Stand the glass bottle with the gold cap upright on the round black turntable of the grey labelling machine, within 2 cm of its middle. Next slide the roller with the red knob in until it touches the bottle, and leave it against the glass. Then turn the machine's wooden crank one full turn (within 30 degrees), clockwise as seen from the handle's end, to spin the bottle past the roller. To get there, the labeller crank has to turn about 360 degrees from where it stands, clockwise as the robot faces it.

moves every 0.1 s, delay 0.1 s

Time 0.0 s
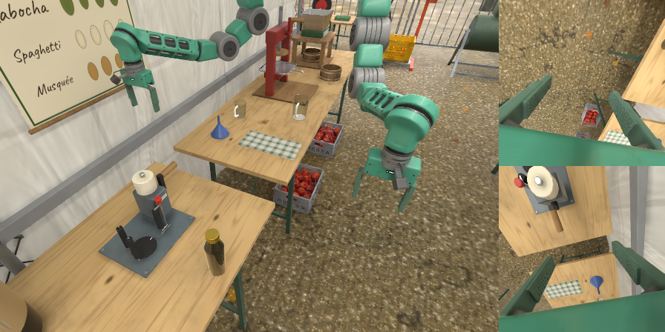C539 R397624494500600500411500545104e473582546 L582636377500600500411500545104e595592469

hold
B500500503
B501501512
B501503525
B502505538
B502506549
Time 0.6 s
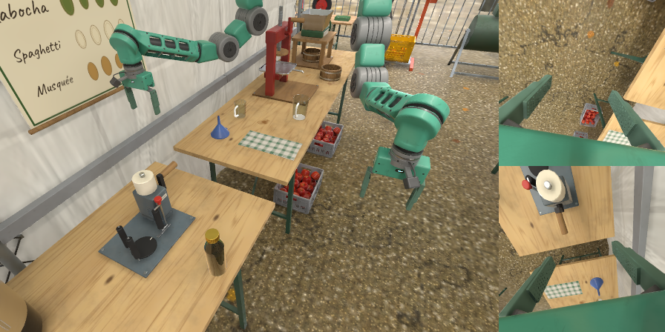C539 R401624483500600500408500539104e473582540 L594636379500600500408500539104e600592471

B502507558
B502508567
B503509573
B503510577
B503510579
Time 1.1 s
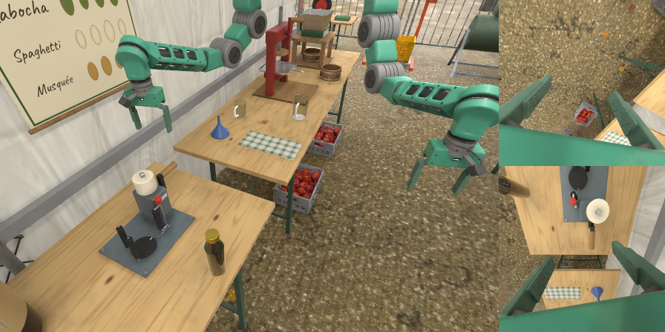C539 R419624450500600500402500518104e476582524 L630636390500600500402500518104e614592480

B503509579
B503509575
B503509570
B502508563
B502506555
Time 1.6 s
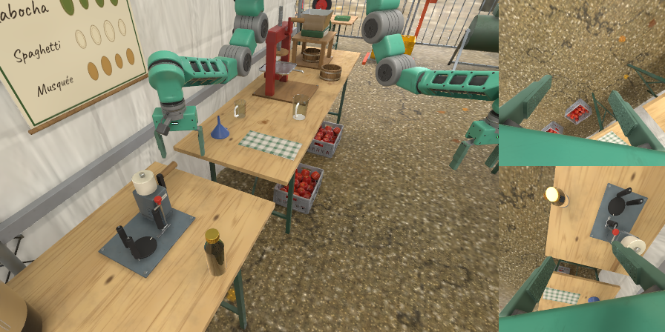C539 R454624412500600500401500488104e488582497 L674636417500600500401500488104e633592501

B502505545
B502504534
B501503521
B500501509
hold
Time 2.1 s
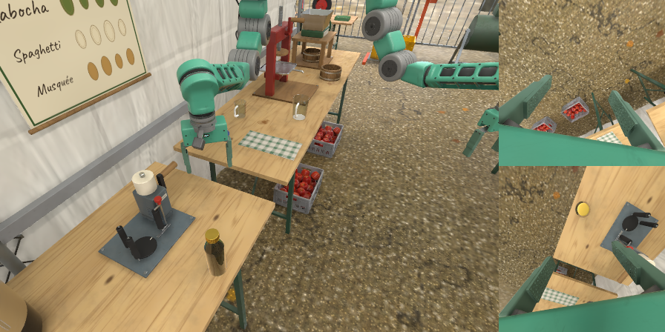C539 R470624401500600500403500477104e494582490 L687636431500600500403500477104e638592509

hold
hold
hold
hold
R500502500 L500502500
R500509500e500509500 L500509500e500509500
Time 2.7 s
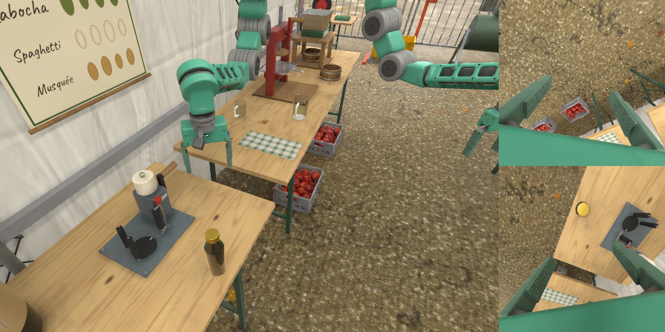C539 R469624401500600500403500477104e494582490 L687636430500600500403500477104e638592509

R500517500e500518500 L500518500e500518500
R500524501e500523500 L500524501e500523500
R500526500e500523500 L500525500e500523501
R500525500e500523500 L500525500e500523501
R500520500e500522500 L500521500e500522500
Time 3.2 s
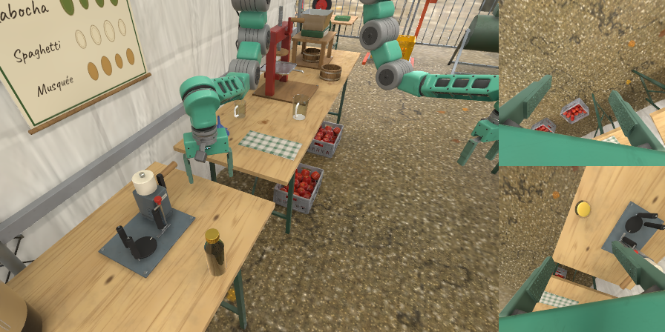C539 R469636401500600500403500477104e494593490 L687648431500600500403500477104e637603509

R500511500e500516499 L500512500e500517499
hold
hold
hold
R500501500
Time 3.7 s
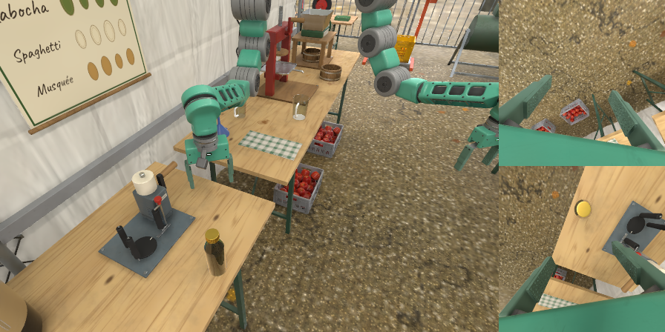C539 R469639401500600500403500477104e494597490 L687651430500600500403500477104e638607509

hold
R500505497499503500500
R500512493497507500500 L500500500
R499520490496511501466
R499525487495515501500
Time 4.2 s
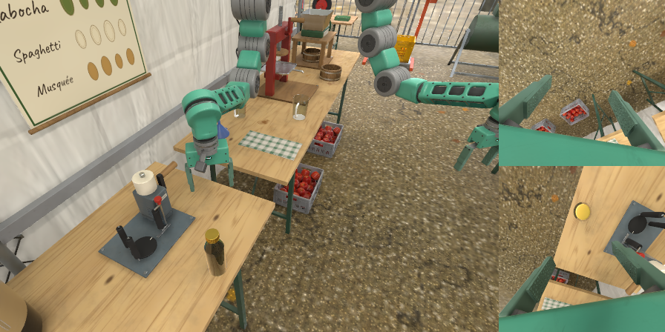C539 R469643399499600497401499486104e494600490 L687651431500600500403500477104e638607509

R499528485494517501500
R498530484493518501500
R498530484492518501500
R498530484492518501500
R498529484493518501500
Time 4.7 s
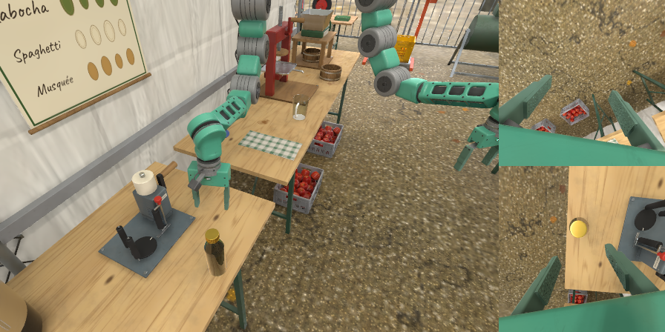C539 R469659390495599486402498518071e495606490 L687651431500600500403500477104e638607509

R498527485493517501500
R498524487494514501500
R498520490495512501500
R499515492496509500500
R499510494497506500500
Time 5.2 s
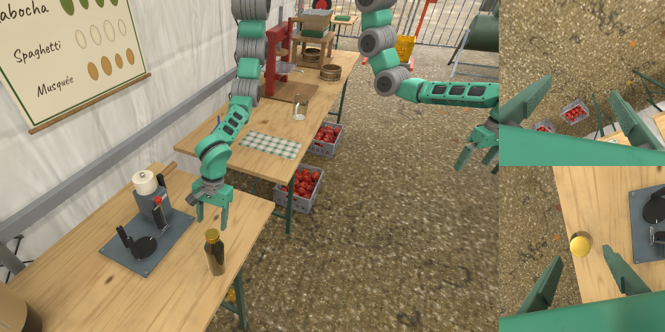C539 R468671384490597479409500542070e495608490 L687651430500600500403500477104e638607509

R499506497498504500500
hold
R500501500
hold
hold
R499509499500500500490
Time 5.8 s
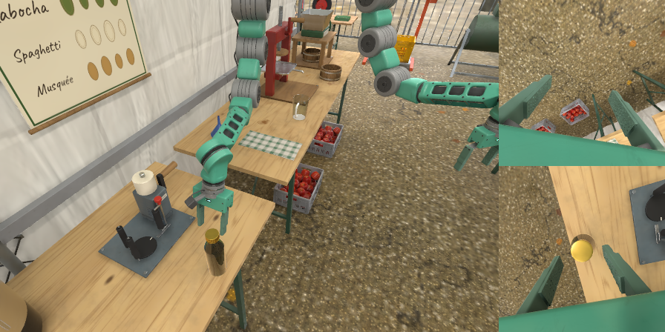C539 R468672383489597477411501545070e495609490 L687651430500600500403500477104e638607509

R498518497
R498523496
R498520495
R498517497
R498513498
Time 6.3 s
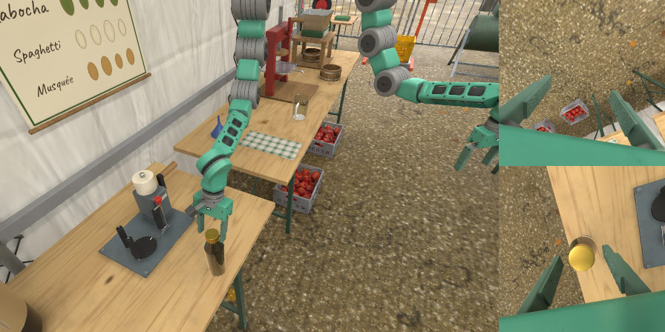C539 R467681381489597478411501545064e495609487 L687651430500600500403500477104e638607509

R499507499
hold
hold
R500500500500500500473
hold
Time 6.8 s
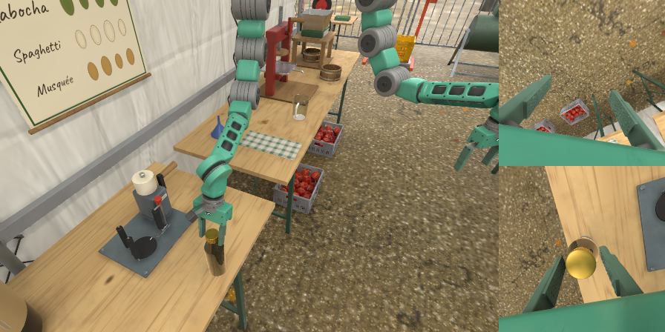C539 R466684381489597478411501545060e494609487 L687651431500600500403500477104e638607509

hold
hold
hold
hold
hold
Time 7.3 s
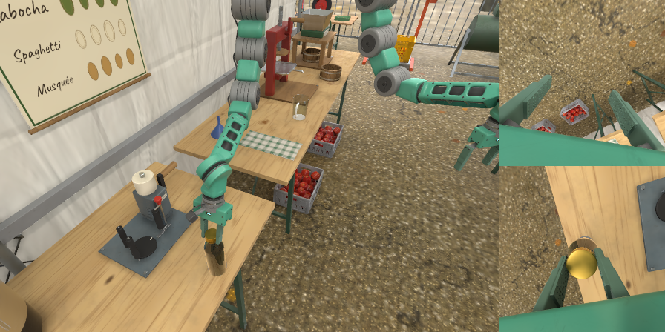C539 R466684381489597478411501545043e494609487 L687651430500600500403500477104e638607509

hold
hold
hold
R498488501
R493476502
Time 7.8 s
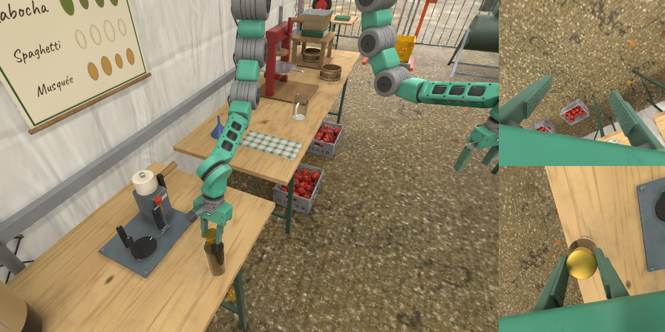C539 R466683382489597478411500545042e494609487 L687651431500600500403500477104e638607509

R477469505
R462471509
R452483516500500501500
R448491517
R447498518
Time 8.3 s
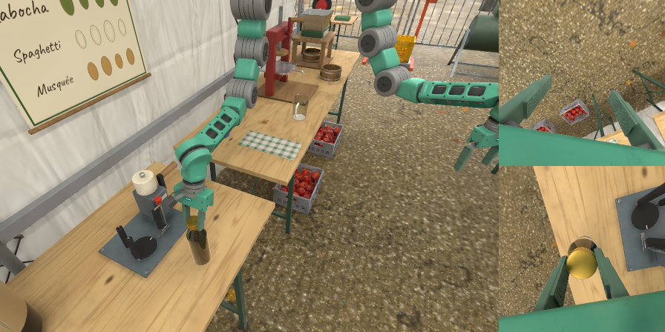C539 R450673387489597478411501545042e492608489 L687651431500600500403500477104e638607509

R446497518
R447497518
R446497518
R446498518
R447497517
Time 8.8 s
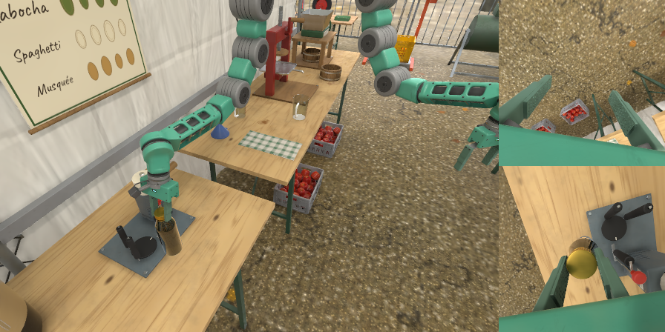C539 R420674397489597478411500545042e481606488 L687651431500600500403500477104e638607509

R450498516
R455500513
R463504509
R471507504
R480507500
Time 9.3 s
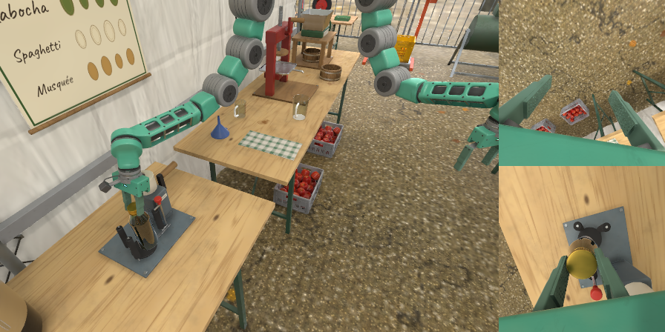C539 R398676403489597478411500545042e470602484 L687651431500600500403500477104e638607509

R487504499
R494501499
hold
hold
hold
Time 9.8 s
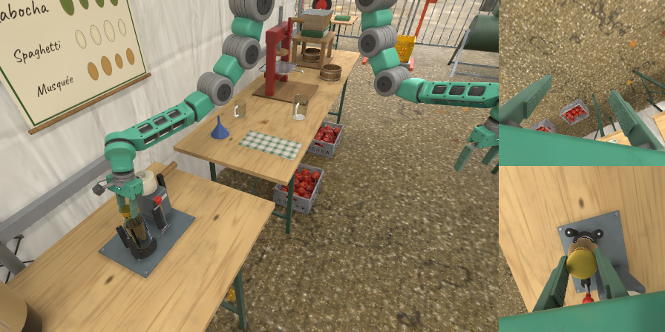C539 R395678403489597478411500545042e468600483 L687651431500600500403500477104e638607509

hold
hold
R499498499
R498497498
hold
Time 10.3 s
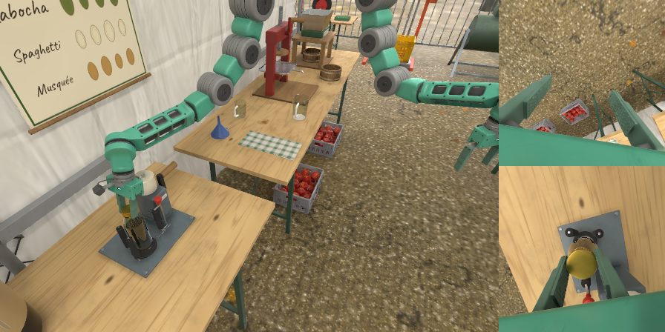C539 R395678403489597478411500545042e468600482 L687651431500600500403500477104e638607509

R499497499
hold
hold
hold
hold
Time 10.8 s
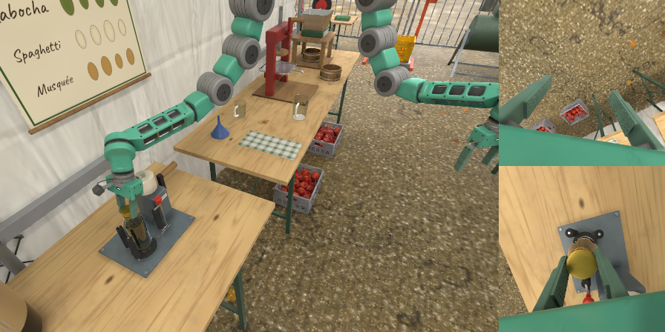C539 R395678402489597478411500545042e468600482 L687651431500600500403500477104e638607509

R500500499
R500503499
R500504499
R500504499500500500516
hold
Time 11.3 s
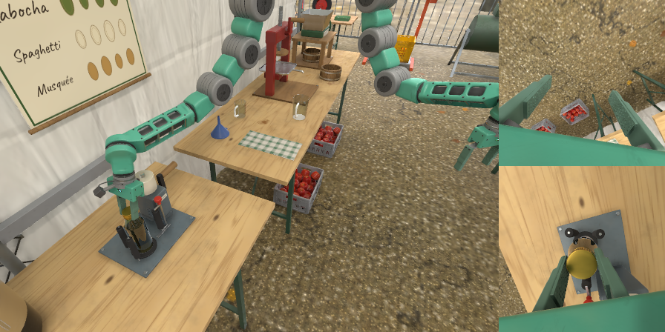C539 R395680402489597478411500545042e467600482 L687651431500600500403500477104e638607509

hold
hold
hold
hold
hold
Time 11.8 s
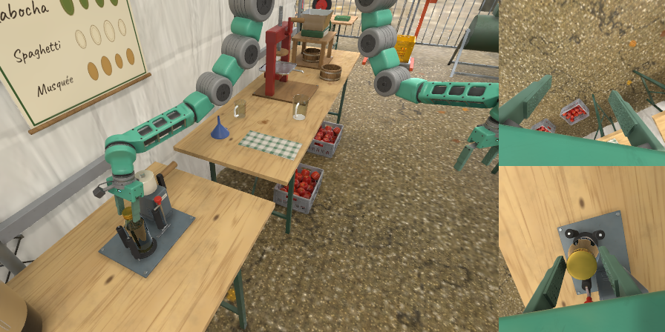C539 R395680402489597478411500545058e467600482 L687651431500600500403500477104e638607509

hold
hold
hold
R501501501
hold
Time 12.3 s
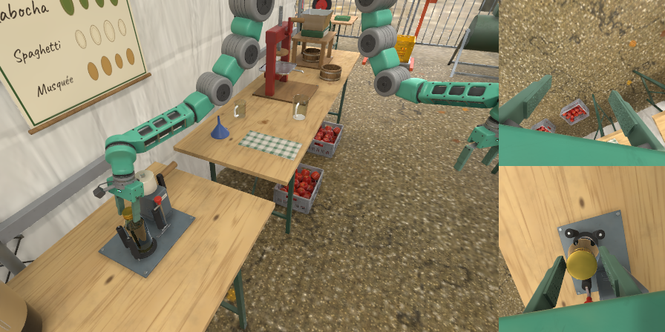C539 R395680402489597478411500545058e468600482 L687651430500600500403500477104e638607509

hold
hold
R504487506
R509475514501500500500
R518479526505500498500
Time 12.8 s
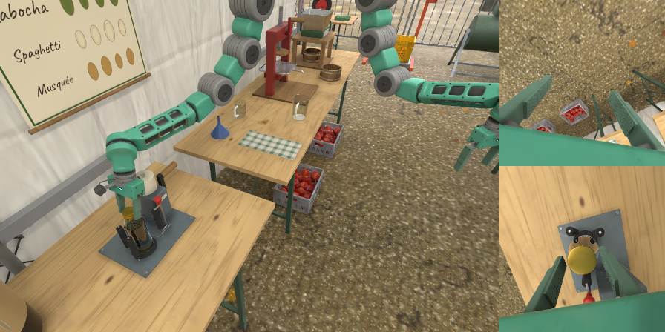C539 R397675405489597478411500545058e470602485 L687651430500600500403500477104e638607509

R525490535509500495483
R526500537509500495500
R521505532506500496500e515504516 Le500501500
R517508525504500497500
R511506517503500498500
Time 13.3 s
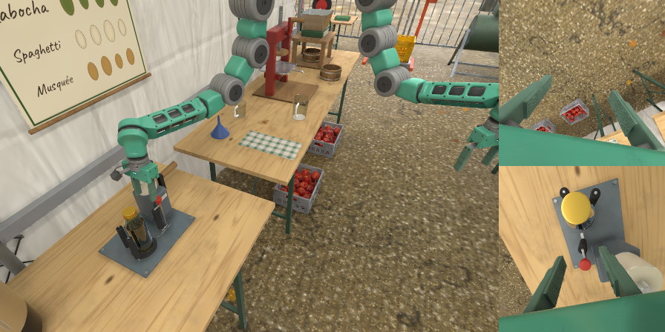C539 R407674420495599489411500545058e477605493 L687651431500600500403500477104e638607509

R506503509
hold
hold
hold
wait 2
R502511504
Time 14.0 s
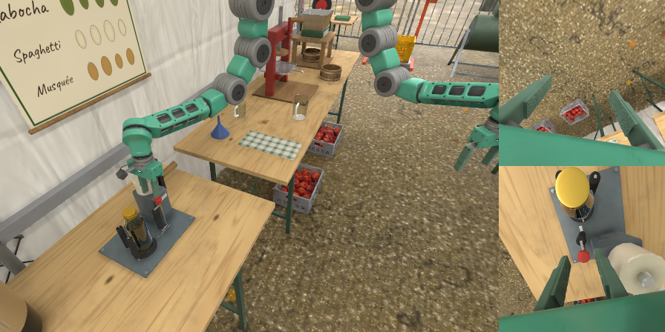C539 R409675423496599491411500545041e480606495 L687651431500600500403500477104e638607509

R504522508
R506527509
R504523506
R502520503
R501517502
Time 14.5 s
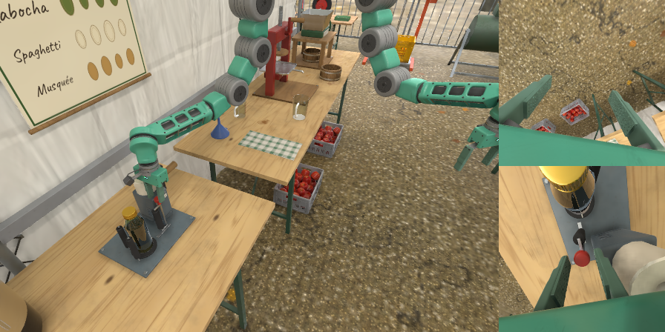C539 R411685427496599491411501545041e481608497 L687651430500600500403500477104e638607509

R500510501
hold
hold
R500501499500500500476
hold
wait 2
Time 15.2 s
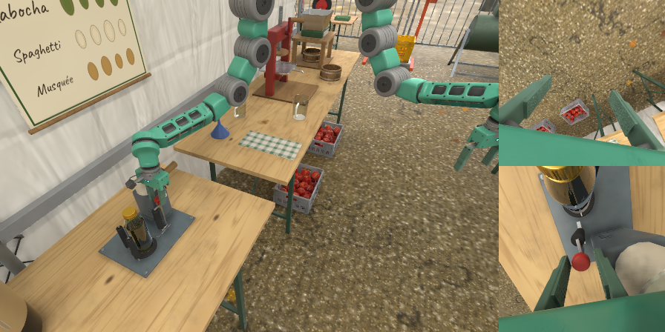C539 R411689427496600491411500546040e481609497 L687651431500600500403500477104e638607509

hold
hold
hold
hold
hold
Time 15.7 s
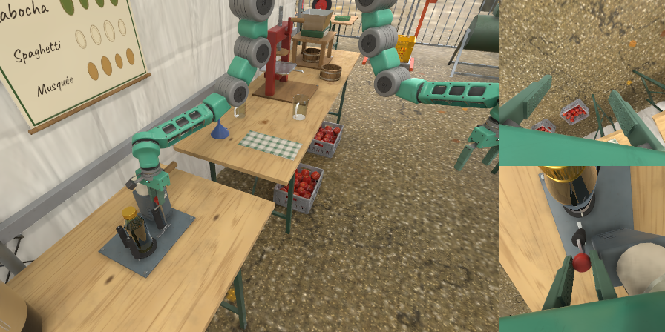C539 R412689427496600491411501545027e481609497 L687651430500600500403500477104e638607509

hold
R495499492
R490499484
R487499478
R488499479
R490499484
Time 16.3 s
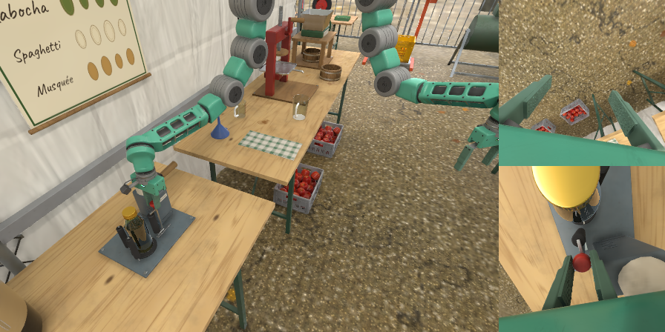C539 R408689420496600491411501545027e476606490 L687651431500600500403500477104e638607509

R492499488
R494499491
R495499493
R496499495
hold
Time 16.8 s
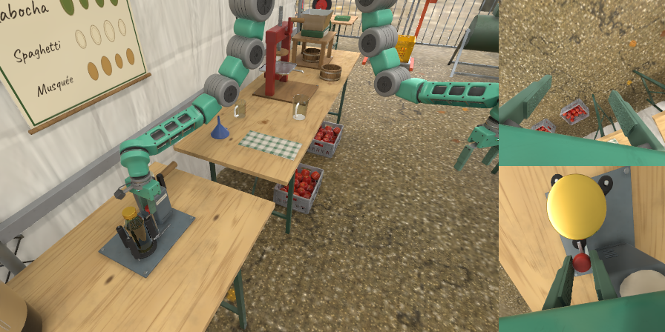C539 R406689416496600491411501545027e473604487 L687651431500600500403500477104e638607509

hold
hold
R497499498500500501514
hold
hold
hold
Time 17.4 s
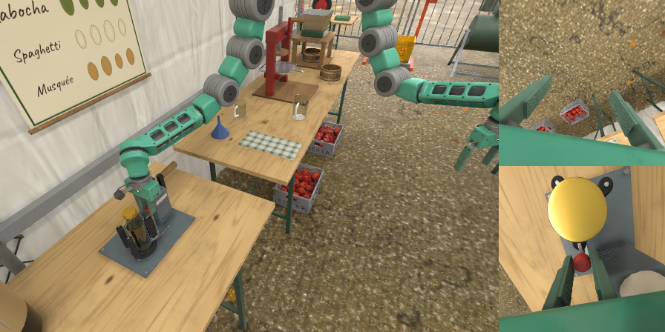C539 R406689415496600491411500545030e472603487 L687651431500600500403500477104e638607509

hold
hold
R502493501
R503479502
R506468508
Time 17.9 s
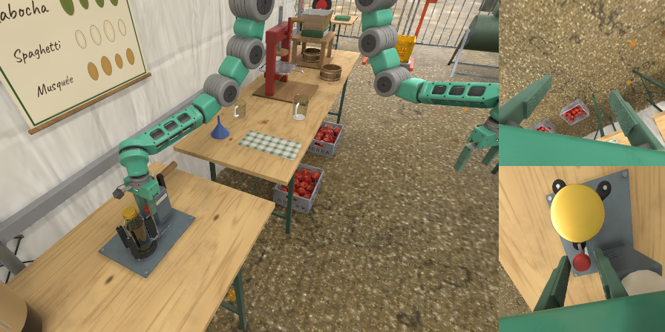C539 R406687415495600491411500545041e473604487 L687651430500600500403500477104e638607509

R511463517
R517467529502500499500
R521475538503500498500
R520486545503500498509
R514493550503500498500
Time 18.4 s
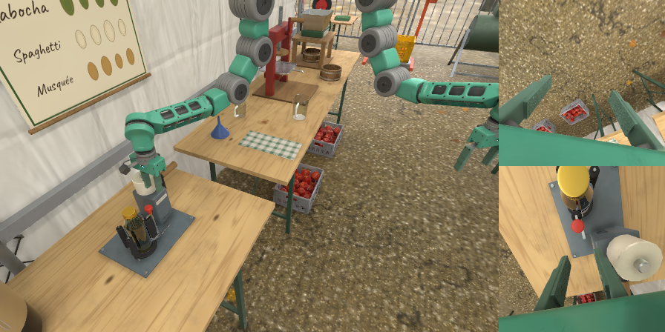C539 R414670431496600493411500545041e485607500 L687651430500600500403500477104e638607509

R507498553504500498500
R499500553503500498500
R496503554503500498500
R495504554
R495507550502500499500
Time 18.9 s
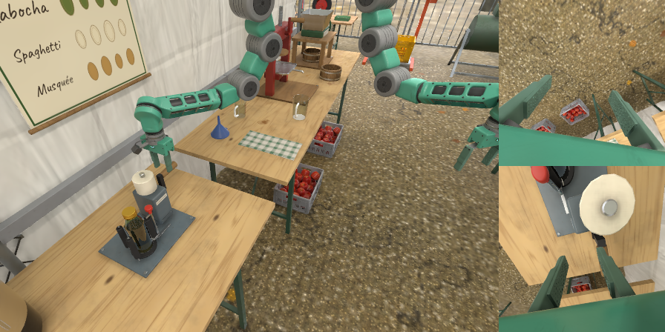C539 R414670456499600497411500545050e492609510 L687651431500600500403500477104e638607509

R495515545502500499500
R497524534
R499530520
R501532508501500500500
R500530502
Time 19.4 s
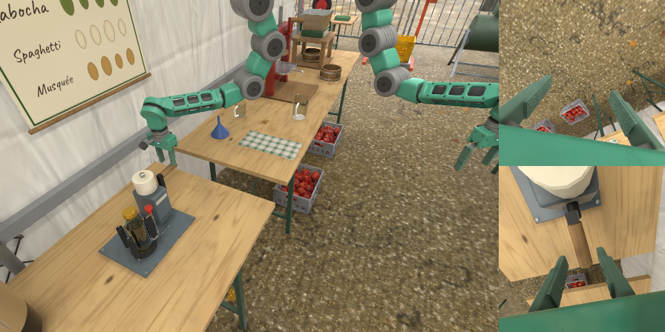C539 R413682474500600500411500545050e498611514 L687651431500600500403500477104e638607509

R500525500
R500520500
R500513500
R500507500
hold
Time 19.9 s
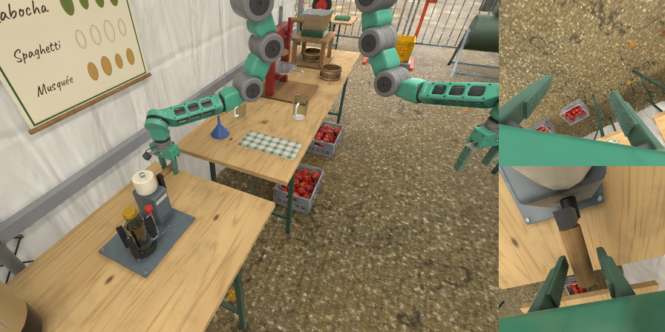C539 R413692474500600500411500545050e497612514 L687651431500600500403500477104e638607509

hold
R500499500500500500471
hold
hold
hold
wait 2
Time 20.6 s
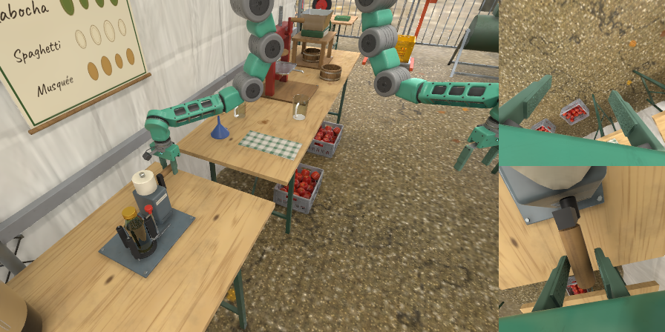C539 R413691474500600500411500545035e497612514 L687651431500600500403500477104e638607509

hold
hold
hold
hold
R493501503500500500490
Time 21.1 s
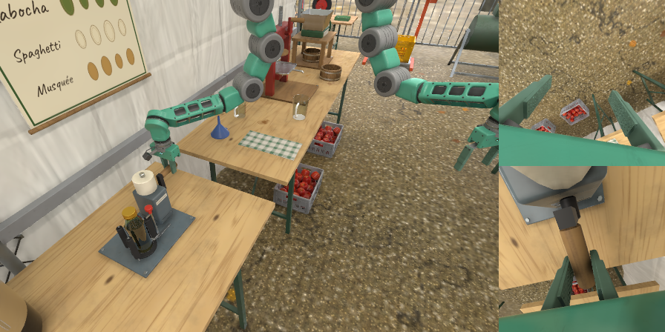C539 R413691474500600500411500545029e497612514 L687651430500600500403500477104e638607509

R486503507
R477509512
R473517514
R475526513500500501490
R479534511501499502493
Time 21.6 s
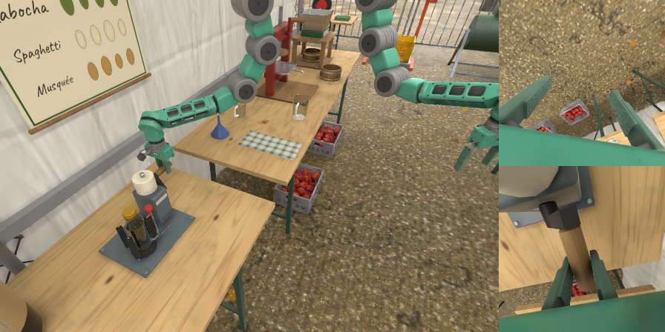C539 R403697478502600499411502545029e488612511 L687651430500600500403500477104e638607509

R486540508
R494542504
R503542500
R510541496
R517536492
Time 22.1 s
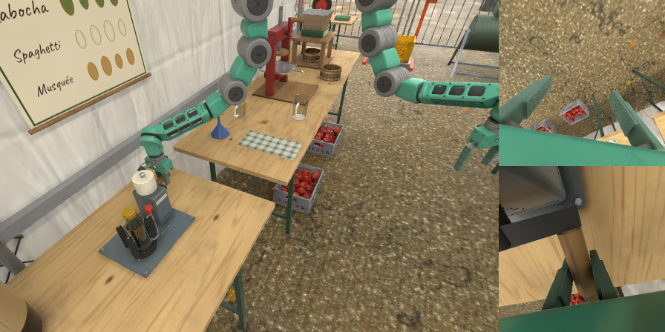C539 R400716480501600500411501545027e481613509 L687651430500600500403500477104e638607509

R521531490
R527524487
R531516485500500500490
R534504484500501500494
R535494484
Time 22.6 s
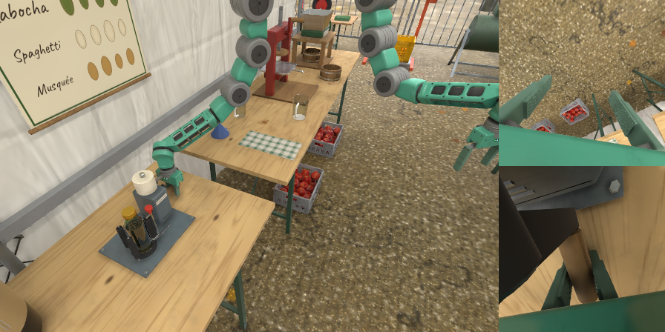C539 R413726473500600500411500545029e487615509 L686651431500600500403500477104e637607509

R533483485
R527474487500500500500
R519466491
R513461494
R503458498
